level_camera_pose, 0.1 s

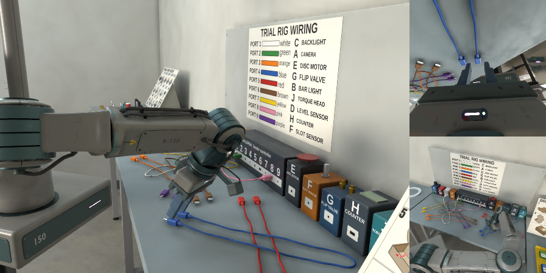R -60 347 728, -43 87 26, -52 0 -86, 30. Base. Camera 1237, 0 24 97, 100 0 0
R485587432457587526448500414030 B500500500

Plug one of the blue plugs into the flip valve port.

R484590432458587526448500415030
